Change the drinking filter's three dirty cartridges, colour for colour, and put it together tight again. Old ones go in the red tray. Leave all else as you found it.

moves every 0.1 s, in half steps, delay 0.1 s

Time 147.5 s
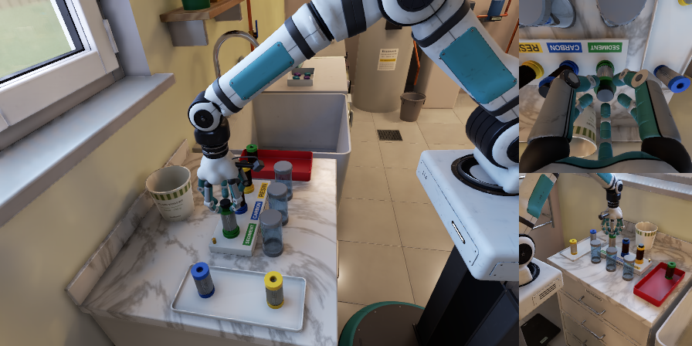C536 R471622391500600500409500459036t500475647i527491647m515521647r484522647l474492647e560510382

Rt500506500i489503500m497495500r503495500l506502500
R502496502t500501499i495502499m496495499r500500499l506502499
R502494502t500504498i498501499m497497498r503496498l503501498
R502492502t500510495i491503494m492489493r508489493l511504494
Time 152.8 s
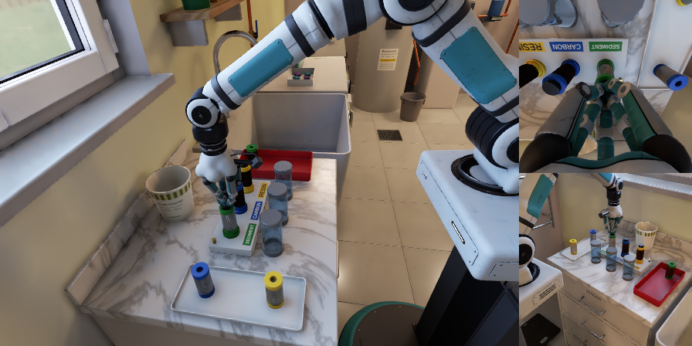C536 R470620391500600500409501459001t500489648i512493649m506502650r497507651l493497651e560510382

R504492502i493507494r508491493
Rt500505497i493507495m496496497r508490493
Rl506504496
R502496502i494507496r507490495
R504486504t500497499i501504497m501503500r503495498l498501500
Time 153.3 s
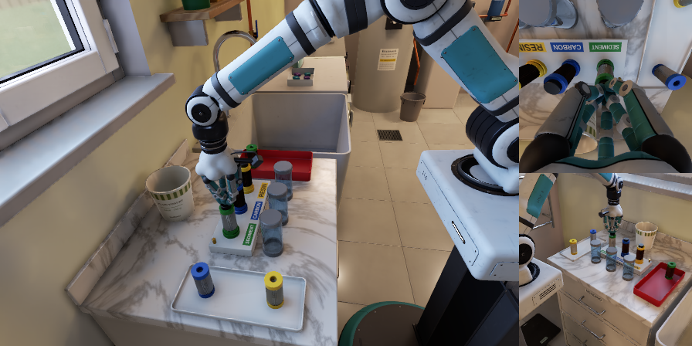C536 R471619391501600500409500459001t500490647i513493648m505501649r497509651l491498650e561509382

R504474510t500483500i514500499m510516501r493508499l483496501
R506468524t500478499i523497498m516525498r487516496l474493497
R510470540t500478500i520496499m516525499r487516496l476493497
R512484552t500488500i513496500m512518497r489514497l485494497
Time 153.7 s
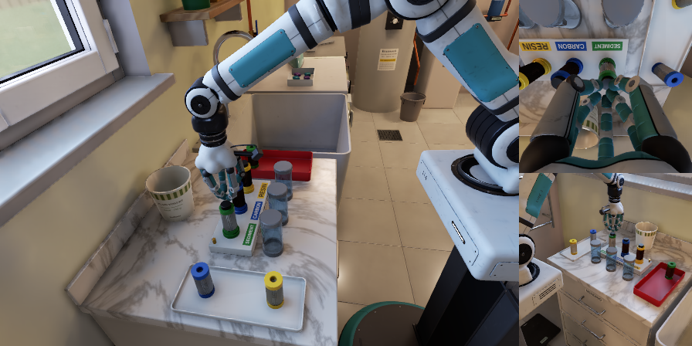C536 R471615393500600500409500459019t500476646i524494647m509509649r493513650l480496650e562508383

R512498560i504498500m506509499l494497499
R515510568i500499500m502504499l499498500
R515514570t500501500i499499500m500502500r498501500
R512510556i498500500l501499500
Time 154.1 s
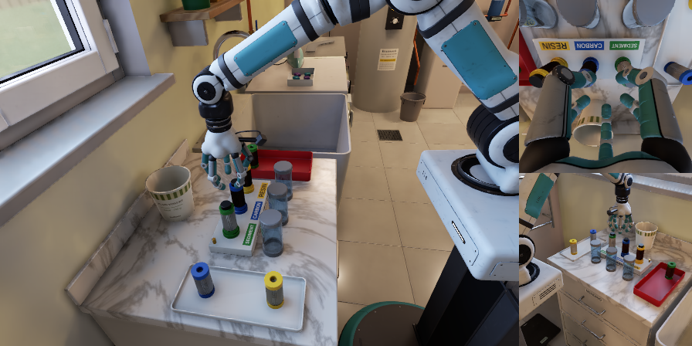C536 R474614408501600500409500459052t500464646i535490647m521527647r482527647l466490647e564508389

R510506536
R506502518t500501500l501500500
Ri499500500r499500500l501500500
Rl501500500
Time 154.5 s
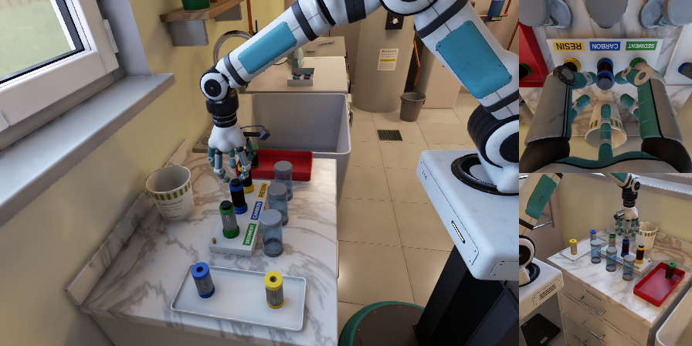C536 R475616415500600500409500459052t500465646i534490646m520527647r481527647l466490647e564508391

Ri499500500l501500500
R504500500t500501500i498500500m498499500r501498500l502500500
R504508500500498502500t500505500i495501500m496496500r503495500l505501500
R502518500l505501500
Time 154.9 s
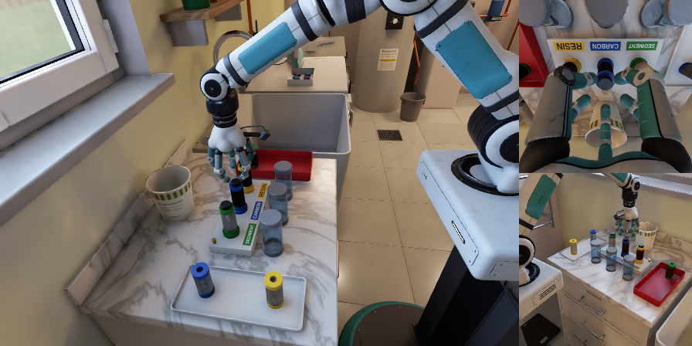C536 R475616415500600500409500459050t500466646i532490646m520527647r481526647l468490647e564508391

R502528502t500505500i495501500m497496500r503495500l505502500
R502532502t500505500i495501500m497495500r504495500l505502500
R502526500t500504500i495501500m497496500r504495500l505502500
R502516500t500505500i495502500m497495500r504495500l506502500
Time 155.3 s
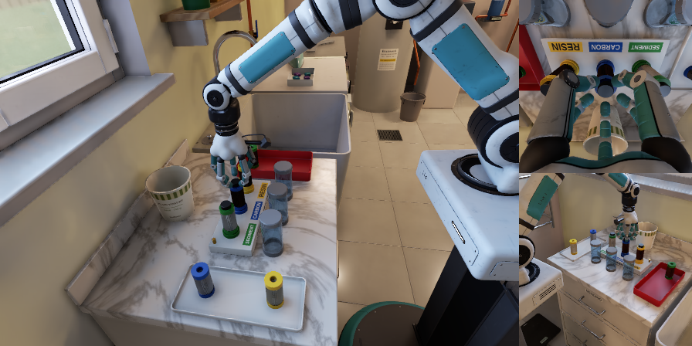C536 R475622415500600500409500458037t500473646i526491647m516522647r485520647l474492647e562510392

R504508500t500505500i495502500m497495499r504495499l506502499
Ri495502500m497495499r504495499l506502499
Rt500505500i495502500m497496500r501499499l505502500
Rt500505500i495502500m497497500l505501500
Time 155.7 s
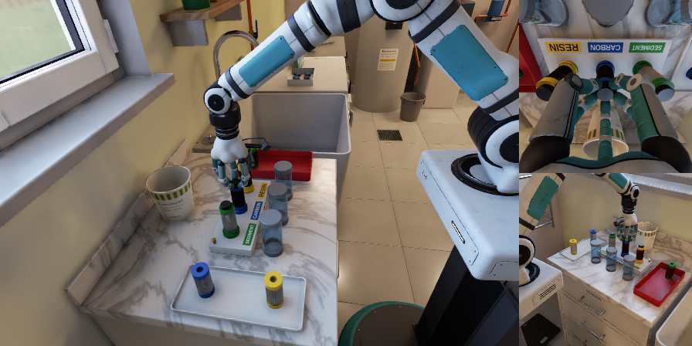C536 R475624415500600500409500458026t500478647i521493647m513517646r488517648l480493647e561510392

Rt500502499i497501498m498498498r503496497l503501498
Rt500504497i493502495m495494495r507491495l508502495
Rt500505497i491502495m495493495r507490495l509502495
hold
hold
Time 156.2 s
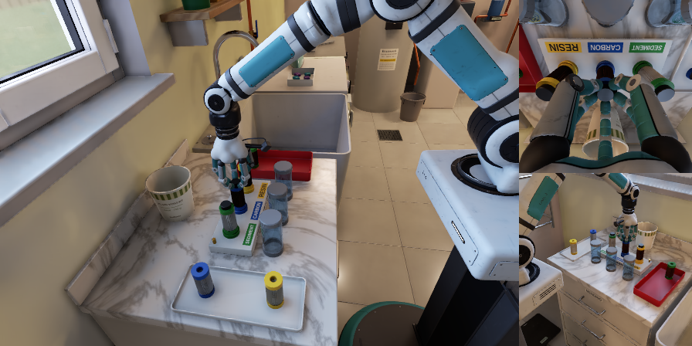C536 R475624415500600500409500458025t500480646i521493647m513516647r488517647l480493647e561511392

R504496502
hold
R502492500
R502490500
R502486502
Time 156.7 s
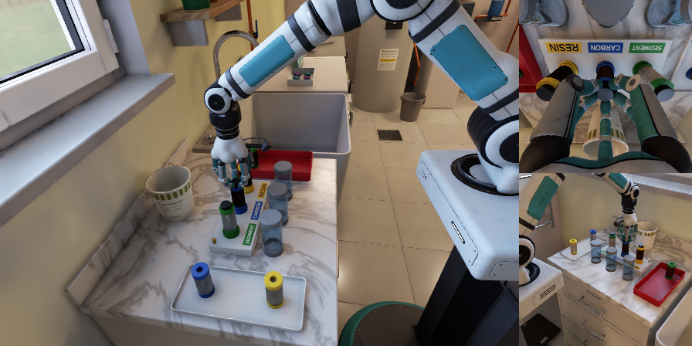C536 R475624415500600500409500458025t500480646i521493647m513516646r488517647l480493647e561510392

R502484502
R502480500
R502482500
R502490500t500503498i496502498m497496498r504494497l504502498
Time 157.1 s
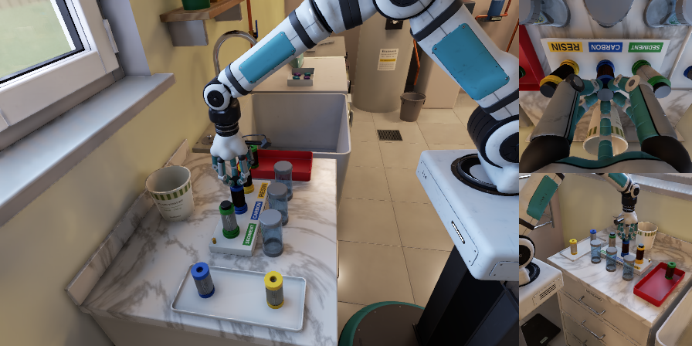C536 R475621415500600500409500458024t500480646i519493646m512516646r489516647l481493646e563509392

hold
R502498502
hold
R502496500t500505498i494502497m496495497r505493496l506503497
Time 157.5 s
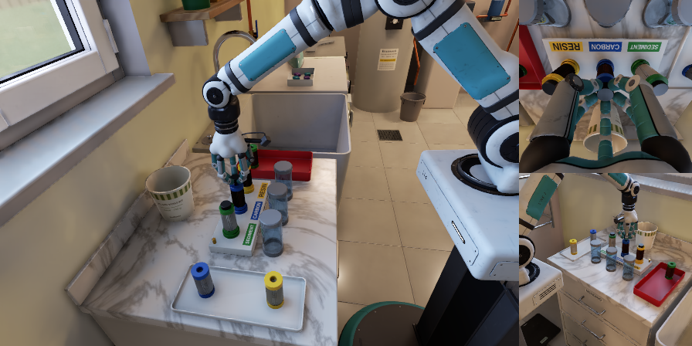C536 R475620415500600500409500458024t500479646i519493646m512516646r489516647l481493646e563509392

R502484500t500508496i489504494m492490494r508489493l511504494
R502470498t500511495i486505492m490488492r510486491l514505492
R500456486i486505492l514505492
R496450470t500510495m491488492r510486491
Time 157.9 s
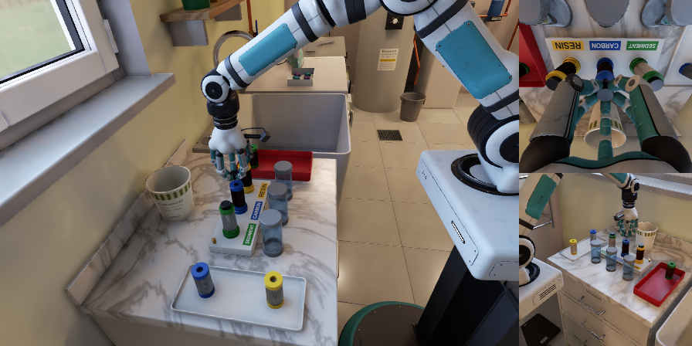C536 R475616414500600500409500458023t500480646i519494646m512515646r489515647l481494646e564508391

R490460452
R486478438
R481498426
R481514420
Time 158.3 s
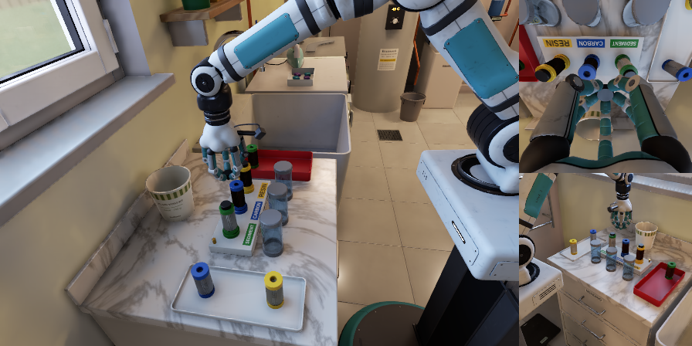C536 R472609403500600500409500458023t500480646i519494646m512515646r489515647l482494646e565506387

R481524414
R479526410500500500500
R477524408
R477524408
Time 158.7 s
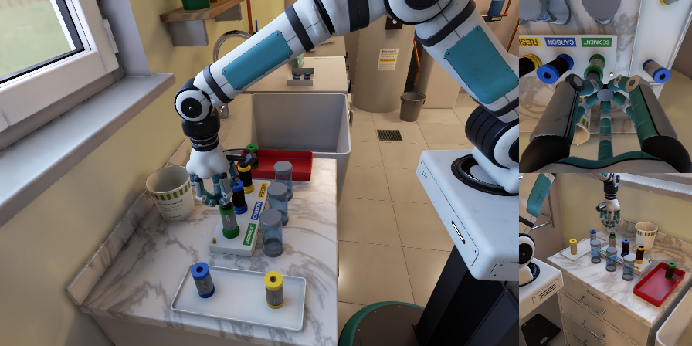C536 R467614383500600501409500458023t500480646i519494646m512515646r489515647l482494646e561509380

R479526408
R479524410
R479522414
R481520422
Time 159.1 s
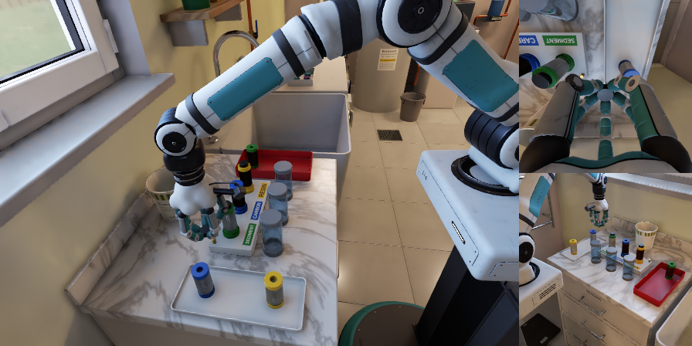C536 R461620362500600501409501458023t500480646i519494646m512515646r489515647l482494646e555515371

R488516440
R494510462
R498502484
hold
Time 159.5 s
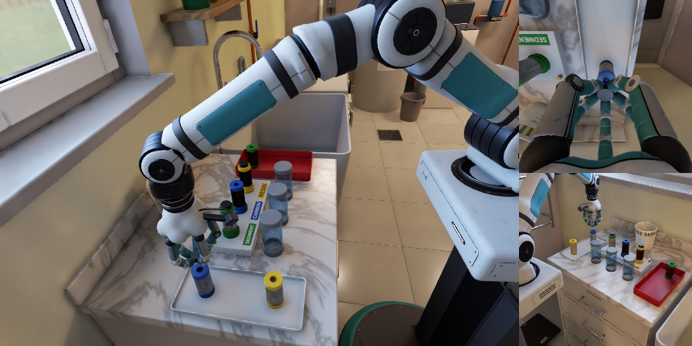C536 R458624350500600501409500458023t500480646i519494646m512515646r489515647l482494646e551520365

hold
hold
hold
R500512504i487504493m491487491
R498524506
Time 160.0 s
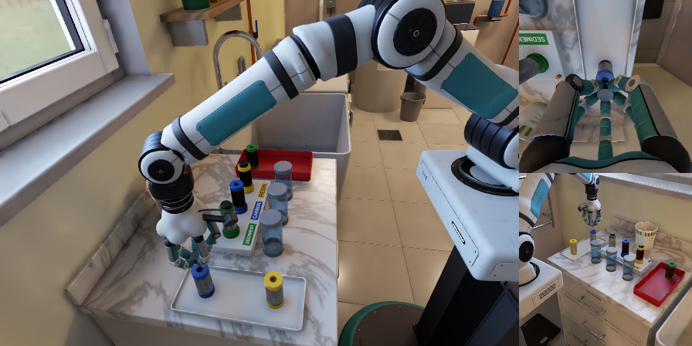C536 R458623350500600500409500458023t500480646i519494646m512515646r489515647l482494646e551521365

R498530506
R500528504
R504522502
R504514502
